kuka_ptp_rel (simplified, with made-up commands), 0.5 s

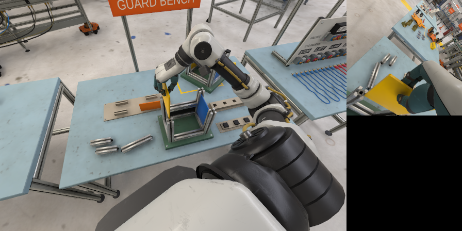R joints 18 56 131 89 -87 -26, 391 -249 366, 11 1 -99, 34 94 5, 1, tips 15 38 124, 23 54 125, 6 54 125, -10 43 57, -21 39 54. Torso joints 455. Base. Head -35 55. Camera 49 -47 766, 47 -33 -82, -57 -82 0

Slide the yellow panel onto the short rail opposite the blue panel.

PTP_REL {A1 0.84, A2 -3.14, A3 -2.22, A4 -0.46, A5 -3.33, A6 -0.45}
GRIP(0.0)
